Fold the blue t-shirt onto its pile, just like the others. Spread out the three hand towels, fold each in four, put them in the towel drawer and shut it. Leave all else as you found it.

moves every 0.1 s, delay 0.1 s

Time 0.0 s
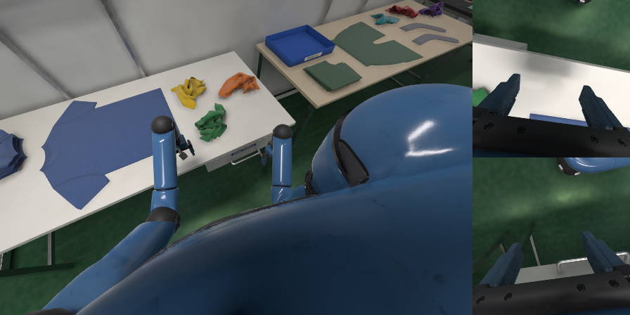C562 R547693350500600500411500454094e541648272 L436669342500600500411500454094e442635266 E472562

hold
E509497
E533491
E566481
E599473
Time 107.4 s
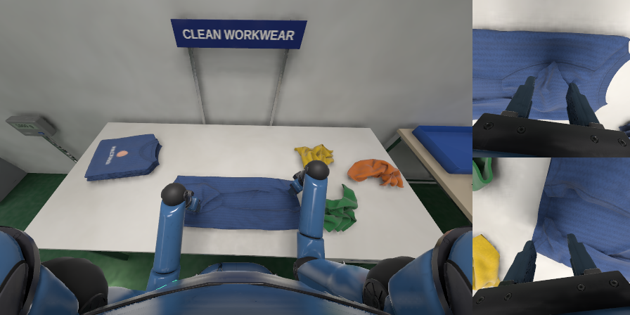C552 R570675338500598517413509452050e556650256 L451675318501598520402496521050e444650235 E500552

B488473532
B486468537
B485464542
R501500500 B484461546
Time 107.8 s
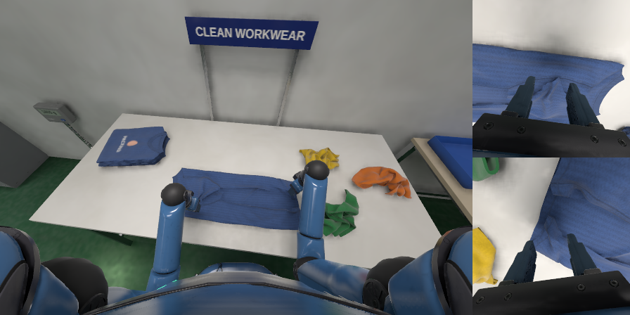C552 R570675338500598518413509452050e556650256 L451675318500598520402496521050e445650234 E500552

B482457550
B481455553
B481453555
B481452555
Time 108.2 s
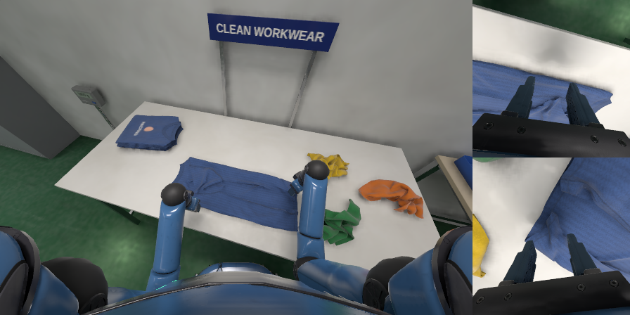C552 R570675339500598518413509452050e554650257 L451675319500598521402496521050e442651237 E500552

B481453555
B481454555
B481454554
B482456551
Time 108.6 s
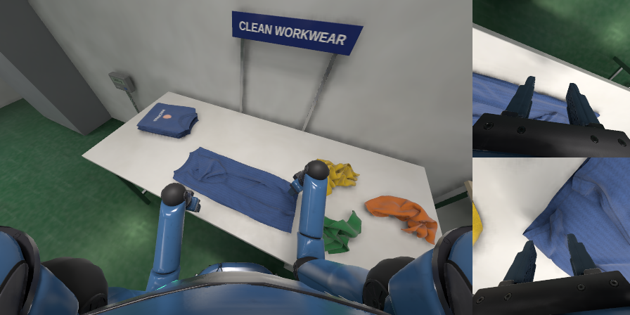C552 R570675339500598518413509452050e554650257 L451675319500598521402496521050e442651237 E500552

B483460548
B484463544
B486467539
B488471534
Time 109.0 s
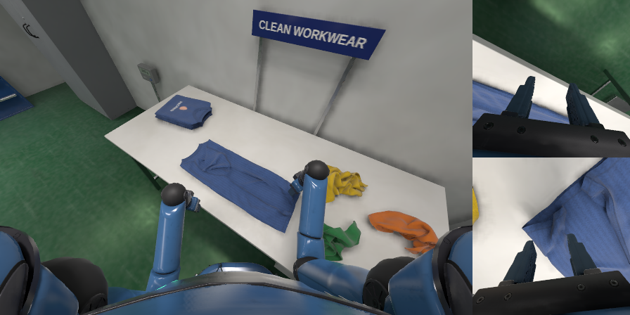C552 R570675339500598518413509452050e554650257 L451674319500598521402496521050e442651236 E500552

B489476528
B491482522
B494487516
B497493509
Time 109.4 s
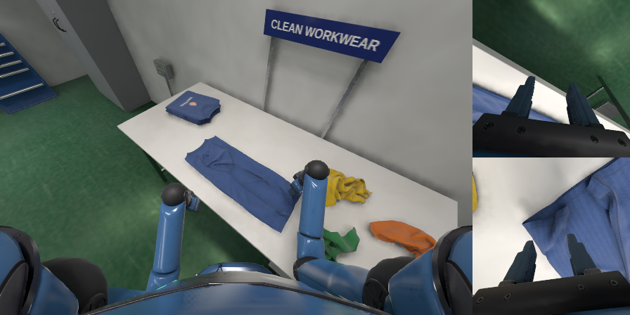C552 R569675339500598518413508452050e555650257 L451674319500598521402496521050e443651235 E500552

hold
hold
hold
hold
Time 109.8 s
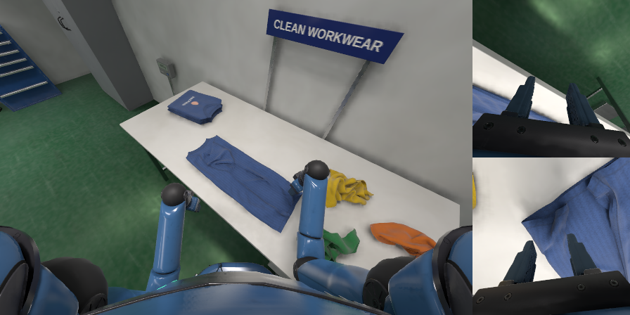C552 R570675338500598518413509452050e556650256 L451675318500598520402496521050e445650234 E500552

hold
hold
E487504
E464510
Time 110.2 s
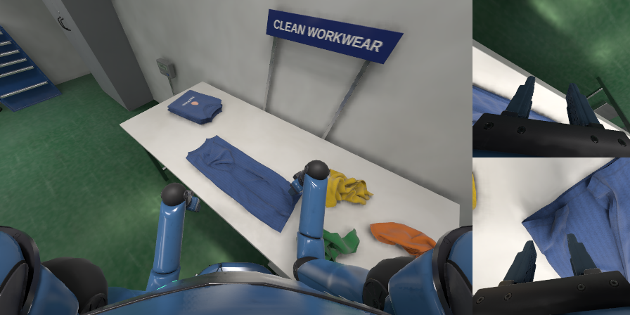C552 R569675339500598518413509452050e555650257 L451675318500598521402496521050e444651234 E500552

E444515
E442516
E460511
hold
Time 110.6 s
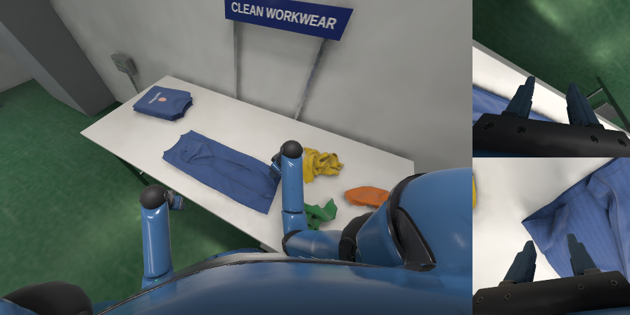C555 R545674352496598517425509435050e549648269 L433673307496598520400496500050e445649223 E488555

hold
hold
hold
hold
hold
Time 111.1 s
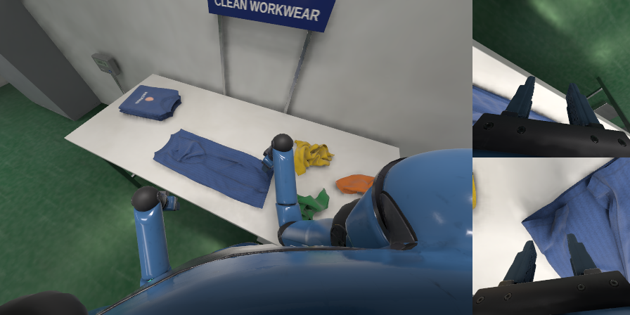C556 R539673354495598517428509431050e547648272 L430673305495598520400496496050e445649221 E485556

R501500500499508500500 L506500501501503500500
R501501501498515501500 L512500503501505499500
R501502502498517501500 L521500505501506499500
R501502503498518501503 L529500506501506499500
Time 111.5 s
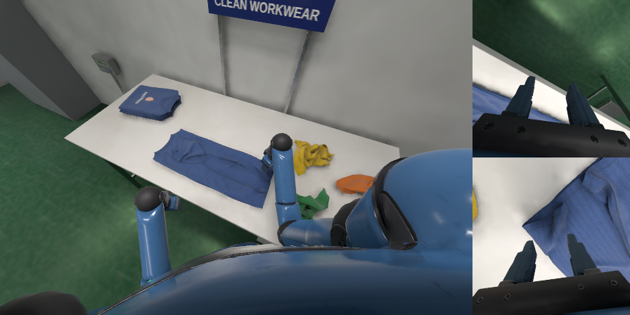C556 R540674355497599516419507442050e547648272 L433673306497598521400497500050e445649221 E485556

R502503504498518501500 L537500508501506499500
R503504505498518501500 L543500509502506498500
R502505505498518501500 L548501510502506498500
R502504505498518501500 L551501510501506498500
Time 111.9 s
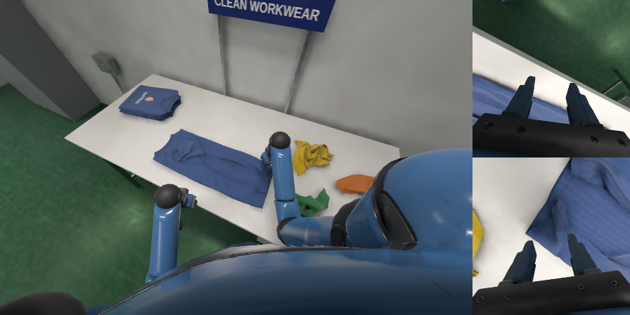C556 R541676357500599513406504467054e546648275 L451673309500597523400498510050e443649222 E485556

R502505506498518501500 L552501510501506498500
R503506506498518501500 L551501510501506498500
R503506506498517501500 L549501510502506498500
R502506506499517501500 L547501509502506498500
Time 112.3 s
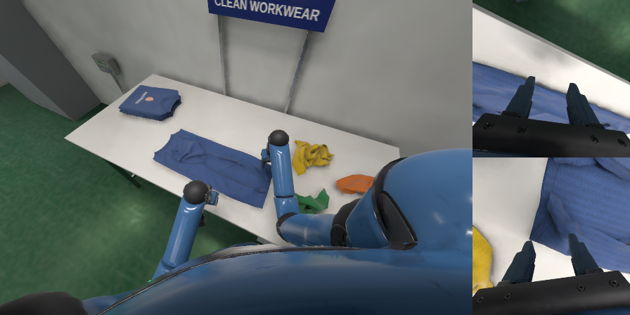C556 R542678359501600509400502494053e546647278 L473674313504597525402499519050e444649230 E485556

R502507505499518501500 L545502508501506499500
R502507504498518501503 L544504508501507499500
R502507504498517501500 L546506508501507499500
R501507503498517502500 L547508508501506499503
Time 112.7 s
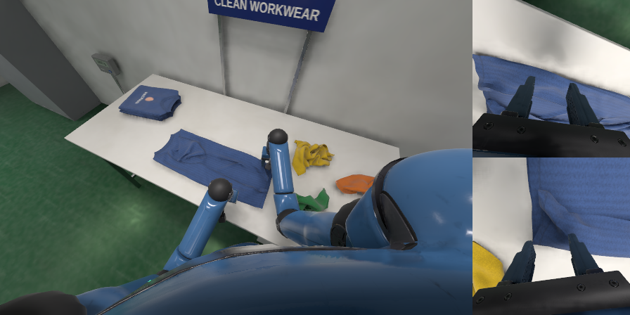C556 R542681361502600506402501521055e546646281 L493676317507596526404499528050e448649238 E485556

R500506502498518502500 L547510508502506499500
R500506501498516501500 L546512507502506499504
R500507499496510501500 L541512506501507499500
R500507498495503502500 L526508504501505499500
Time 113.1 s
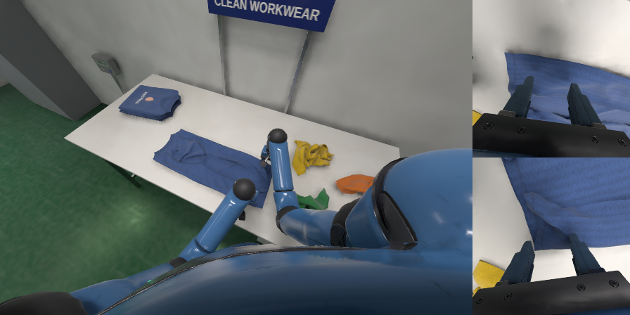C556 R543684362501600502411500545056e546645283 L514681320510596527407499537054e457647245 E485556

R499504499497500502500 L510503502
hold
hold
hold
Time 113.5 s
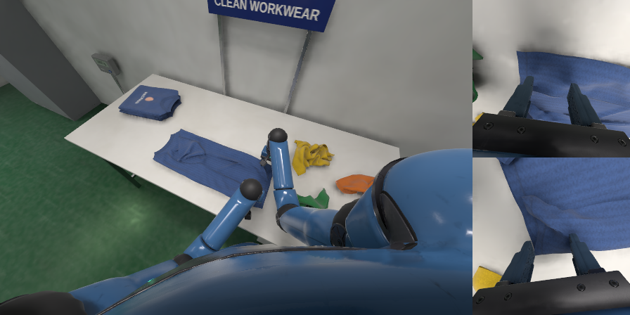C556 R542686362499600498411500546056e546645285 L519682320511595528408499540054e459646247 E485556

hold
hold
R501501500499500500500 L502502500498507501500
R500502500 L505504499497514502500
R500503500499500501500 L508506500496516503500
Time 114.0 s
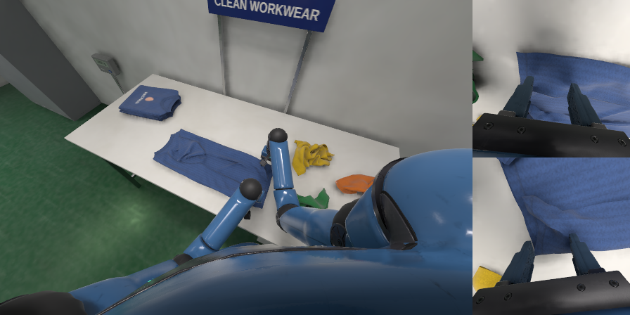C556 R543686362499600498411500546056e547645285 L519683320512596526410499544054e460646248 E485556

R500504499498500501500 L510507501496516503500
R501506500 L511509501496516502500
R500507500499500500500 L511510501497516502500
R500507499498500501500 L509510500497516502500
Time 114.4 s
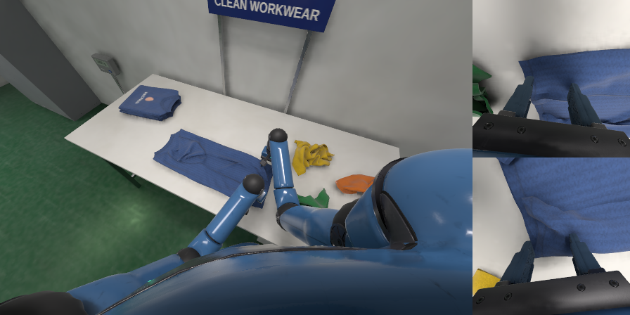C556 R543688362498600496411500546056e547645286 L523686320513598517424499565054e463645252 E485556

R500506499 L507510499497516502500
R500507500 L503511499498510501500
R499508500 L501510499
R499508500 L501508499
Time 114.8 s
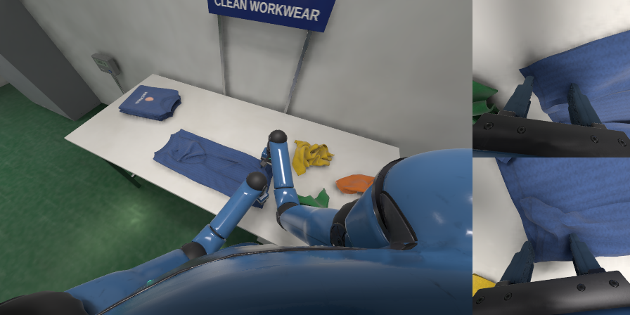C556 R543692361497600494411500546056e547645286 L526691320514599510439500579054e466643255 E485556

R500506500 L501507499
R500504499
hold
hold
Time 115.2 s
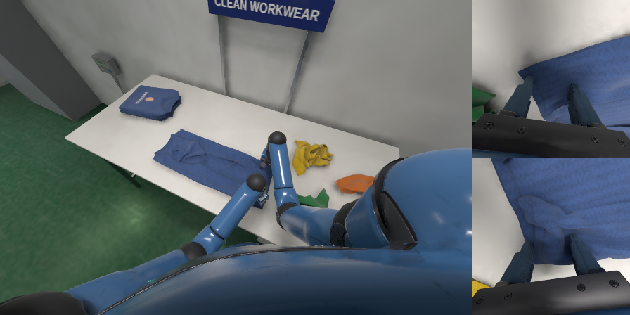C556 R543694362497600494411500546056e547645286 L526693321514598511439500579055e466643255 E485556

hold
R499503500499500500494 L499503501499500500495
R498503501499500499490 L499503501499500500490
R498503501499500499490 L498503502
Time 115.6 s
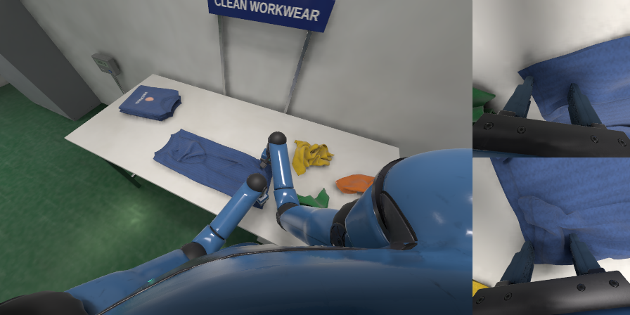C556 R542694362497600494411499546056e547645286 L526693321513599511439500579054e466643255 E485556

R497503501499500500490 L497503503499500500490
R497503501499500500490 L497503503
R498503501500500499490 L498503501499499500490
R499503501500500499490 L498503501500499500490
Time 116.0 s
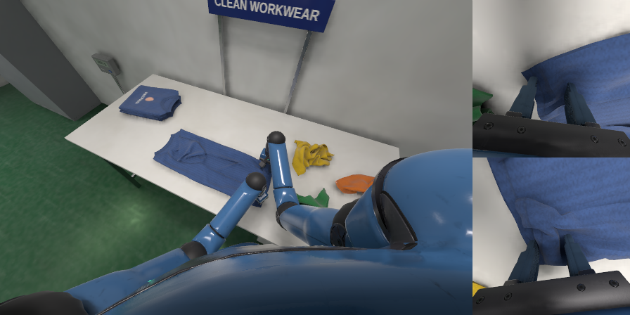C556 R541694363496600494411500546041e547644287 L526693322513599510439500579044e466643255 E485556

R499503501499500500490 L498503501500500500490
R498503501 L497503502
R498503501499500499493 L498503502499500500494
R498503502 L497503502
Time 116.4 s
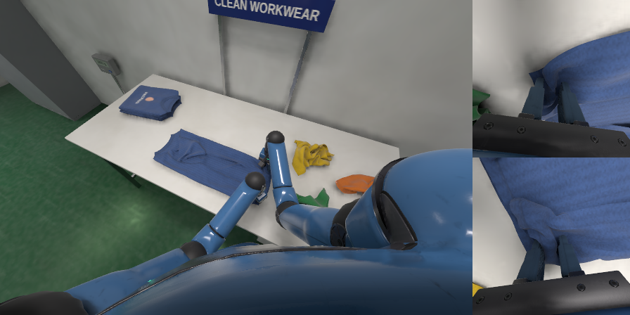C556 R540694363496600494411500546026e546644288 L525693323513599511439499579025e465643256 E485556

R498503501500500500494 L497503501499500500494
R498503501500500500500 L497503502
R498503501499500499493 L497503502500500500493
R497503501499500500493 L497503502500500500493
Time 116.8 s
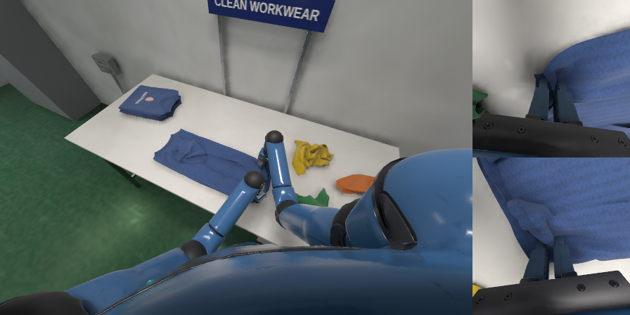C556 R539694364497600494411500546014e546644288 L524693323513599510439500579014e465643256 E485556

R497503501500500500500 L497503501
hold
hold
hold
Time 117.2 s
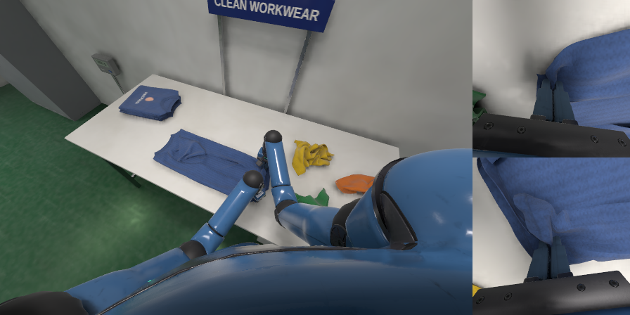C556 R538694364497600494411500546008e546644289 L523693324514598511439500579006e465643256 E485556

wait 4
R498499501501500500500 L497500501
R497495503503500501500 L496495502
R495490504504500501500 L494490503
R493485504504500500500 L493485503500499500500
R490482505505500500500 L490482504501498500500
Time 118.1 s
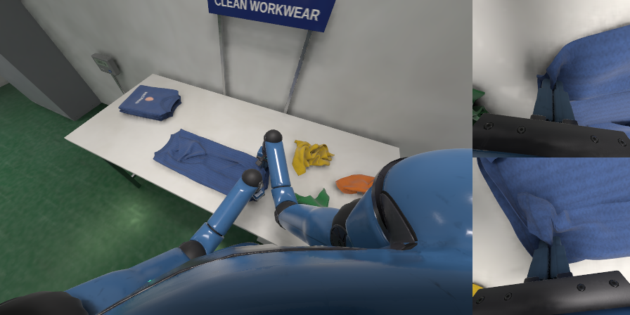C556 R537691365496600498411498546007e545644287 L522691324513599510439500579006e464643256 E485556

R487480506505500501500 L487480506503498499500
R482478508505500501500 L482478508504497499500
R478475510505500501500 L477476510504497499500
R474473511505500501500 L473474512504497499500
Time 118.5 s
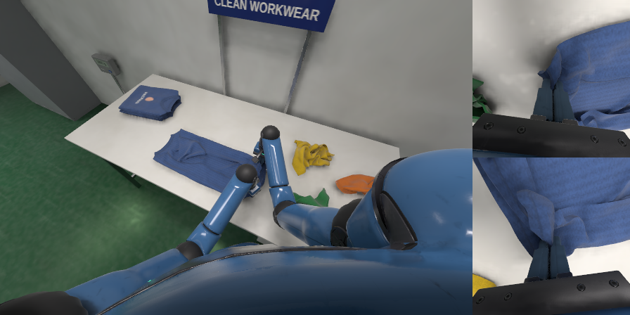C556 R531682368496600505411494546007e544644288 L516682327514598515436498577006e462644255 E485556

R472472513505500500500 L471473513504497499500
R471472513504500500500 L470472513504497499500
R471472512504500501500 L470472513504497499500
R472473512505500501500 L471474513504496499500
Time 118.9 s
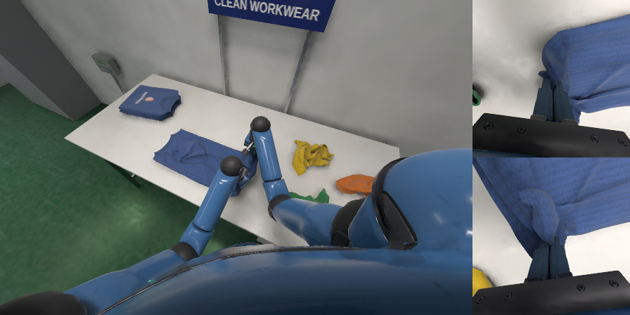C556 R519670373495599512411490545007e539641293 L503670333515596521433494574006e458644256 E485556

R474475511505500501500 L473476512504496499500
R477478510505500501500 L476479510504497500500
R481482508505500501500 L480482508504497500500
R486488506505500501500 L486487507504497499500
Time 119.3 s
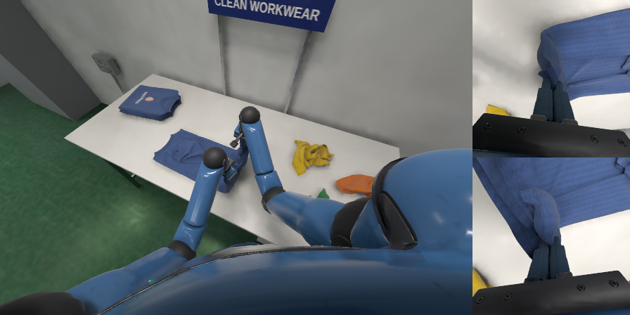C556 R508659378494598520412486545007e534638299 L491659338516595528429491570006e455644258 E485556

R491492504505500501500 L491492505504497499500
R496495502 L496496502
hold
L500500500
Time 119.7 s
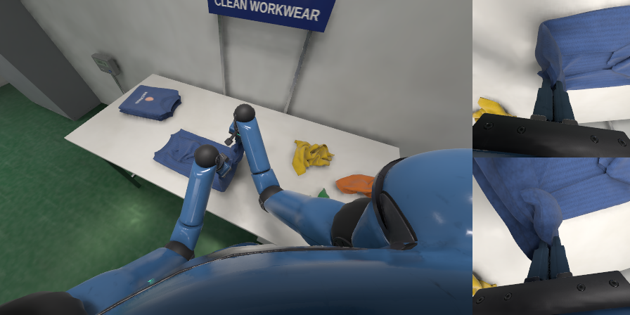C556 R503655380493596526412482544007e532637299 L487655340516593533426489567006e454644258 E485556

hold
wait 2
B501501500
B505505500
B510512500
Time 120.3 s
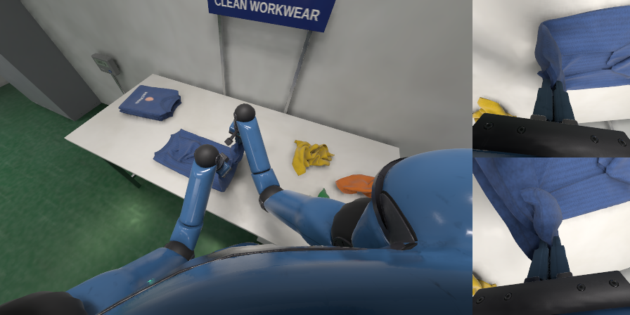C556 R503655380493596526412482543007e532637300 L486655340516593533426488567006e454644258 E485556

B516520500
B521526500
B526531500
B530535500
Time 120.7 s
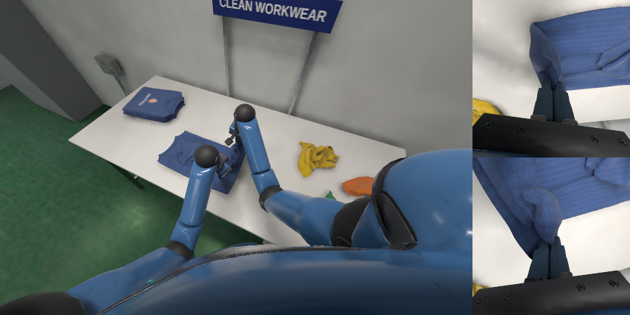C556 R503655380493596526412482543007e531637300 L486655340515593534426488567006e453644258 E485556

B532538500
B533539500
B533539500
B532539500
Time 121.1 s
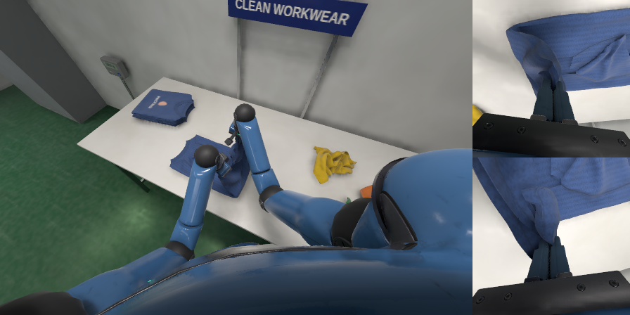C556 R503655380493596526412482543007e532637299 L487655340516593533426488567006e454644258 E485556

B530537500
B528533500
B524528500
B519523500
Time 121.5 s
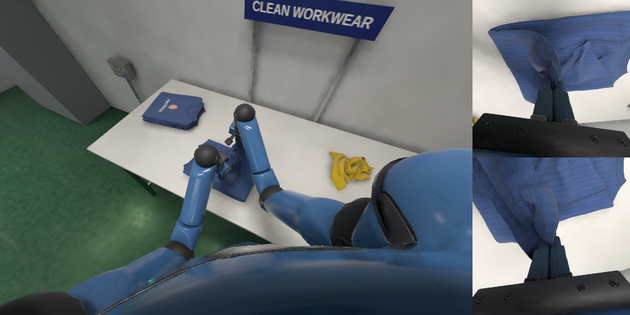C556 R504655380493596526412482543007e533637299 L487655340516593533426489567006e455644258 E485556

B514516500
R502499499501500500500 B508509500
hold
hold
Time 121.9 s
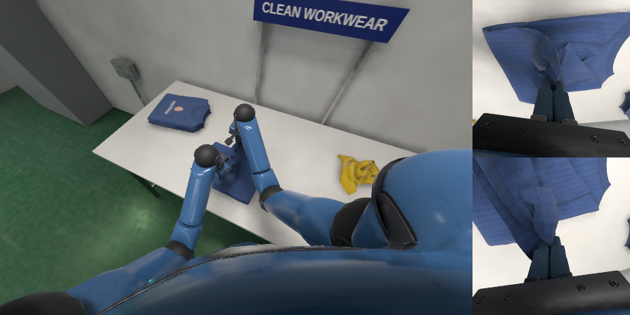C556 R504655380494596526412483544007e533637299 L487655340516593533426489567006e455644257 E485556

hold
hold
hold
hold
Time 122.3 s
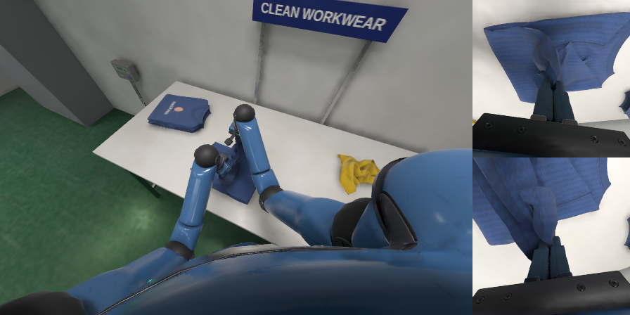C556 R503655380493596526412482543007e531637300 L486655340516593533426488567006e453644258 E485556

hold
hold
R501499499
hold
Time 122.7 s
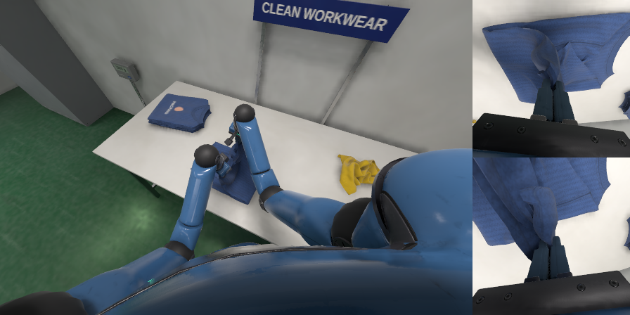C556 R503655380494596526412482543007e532637299 L487655340516593533426489567006e454644258 E485556

hold
R498502501500500499500 L498502500498500499500
R496504502499500498500 L496504501495501497500
R493506504499500498500 L492506503494501496500
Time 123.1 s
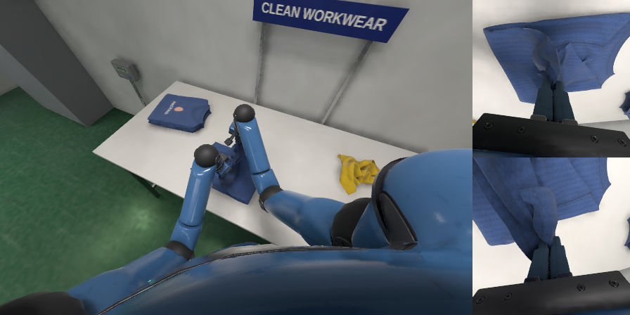C556 R503656380494596526412483543007e532637299 L486656340516593532426490567006e454644258 E485556

R490509506499500498500 L489509504494501497500
R486513507499500498500 L486513506494501497500
R484515508499501498500 L483515507494501497500
R482516510 L480517508494501497500
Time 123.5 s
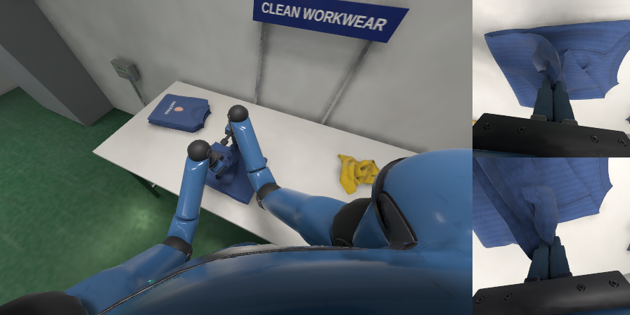C556 R499660383497597524411486544007e529635301 L482660342522595523427500569006e452643261 E485556

R480518511500500498500 L479518509494501497500
R479519511500500498500 L477519510495501497500
R478519511499500498500 L476520511495501497500
R479519512499500498500 L476520511494501497500
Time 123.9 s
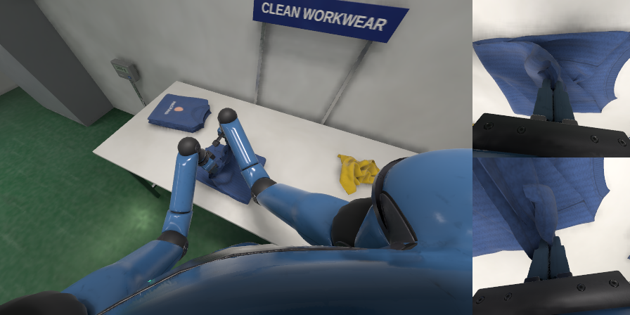C556 R490668388500597523411490545007e524632305 L473668346527595514429510569006e448642265 E485556

R478519512 L476520510494501497500
R479519512500500499500 L477520510494501497500
R480518511499500498500 L479518510495501497500
R481517510499500498500 L480516509495500497500
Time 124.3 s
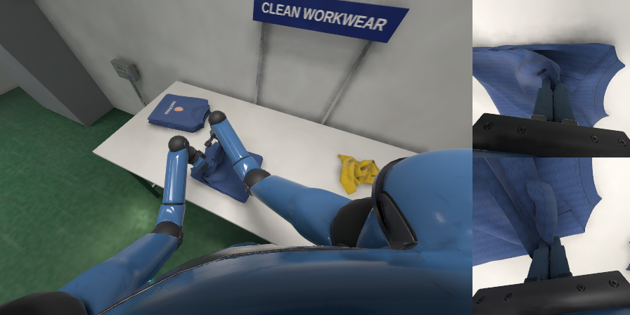C556 R481677393503598522411493545007e518625311 L462677351532595504431520569006e444640271 E485556

R483515509500500498500 L482515507494500497500
R486512508500500498500 L485512506494501498500
R489509506 L487510505495501498500
R493506504499500499500 L491507503495501497500
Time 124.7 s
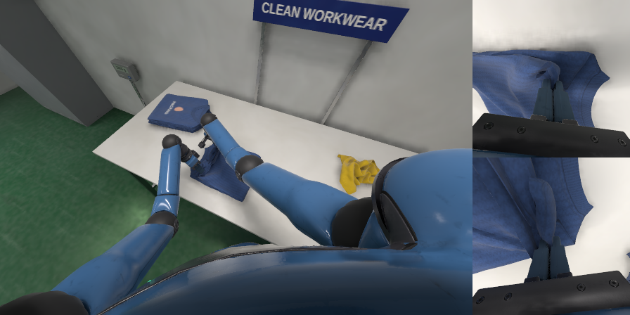C556 R473684397507598520411497545007e510614318 L454684355536593496433529568006e440635278 E485556

R496504503499500498500 L495504501495501497500
R498501502 L498501500497501499500
R499500500 L499500499499500500500
hold
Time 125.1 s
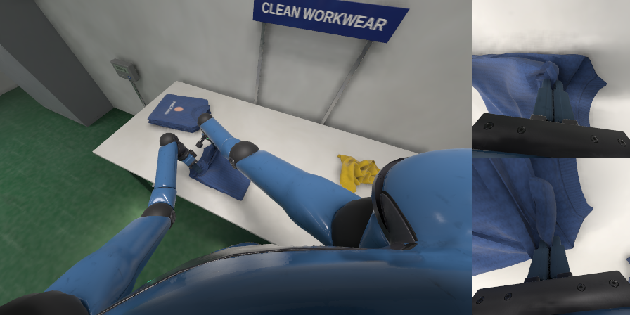C556 R471686399509598519411499546007e506604323 L452686356540591489435536567006e438632283 E485556

hold
hold
R500500500 L500500500
R500500500500500500504 L500500500500500500505
R499501501502500502500 L499500500500500502500
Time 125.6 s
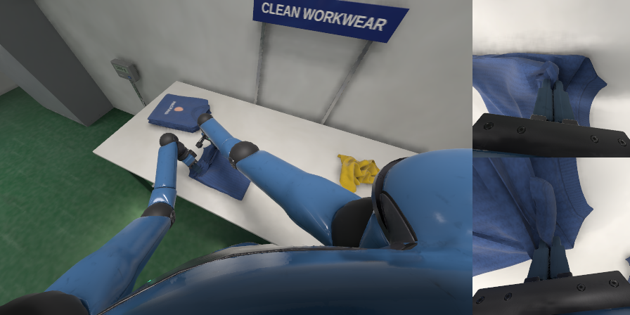C556 R471686399509598519411499546007e506605323 L452686356540591489435536566006e437632283 E485556

R498500501504500504515 L498501500501500504516
R498501501505499505500 L497501500502500504500
R497501501505499506500 L496501500502500504500
R494501502506499506500 L493501502502499505500
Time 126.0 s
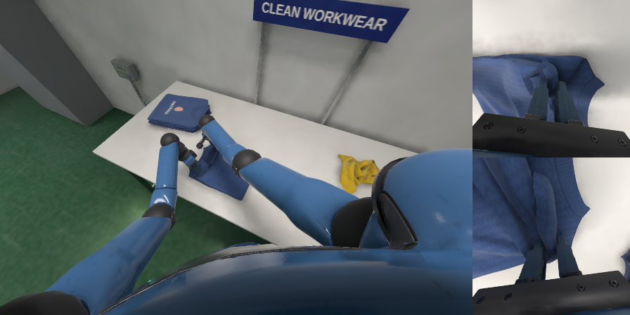C556 R470687399504597524411493545022e509612319 L451687356536593491433532567022e438633282 E485556

R491500504506499506500 L490500504502498506500
R487500506506499506500 L487500506502497507500
R484500508506499506503 L484500507503497507500
R483500508506499506500 L482500508503497507503
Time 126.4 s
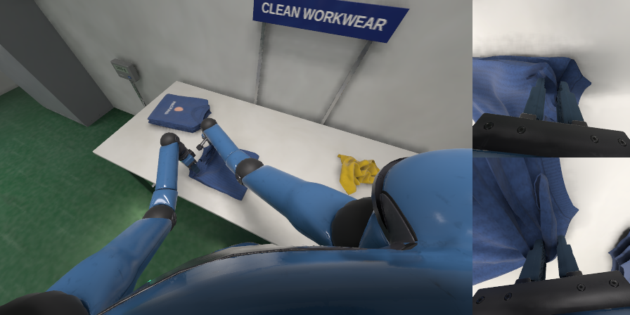C556 R467687401496595531411482543022e511617315 L447687357529596494429525566022e438633281 E485556

R482500508506499506500 L481500508502497507500
R483500508506499506500 L482500508502497507500
R485499507506500507500 L483499508503497507504
R488499505506500507500 L487499506503497506500
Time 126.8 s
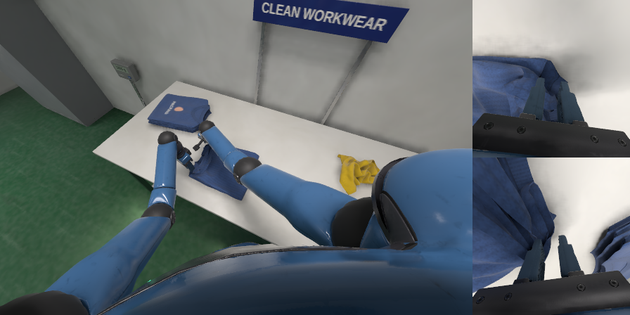C556 R458687405486590540413469539025e509616316 L438687361517598499424514563025e437632282 E485556

R492498503506499506506 L492497504503497506505
R496491499 L496491500504497504500
R499483495501500501504 L499483496506497501504
R500474492 L501474492506497500500
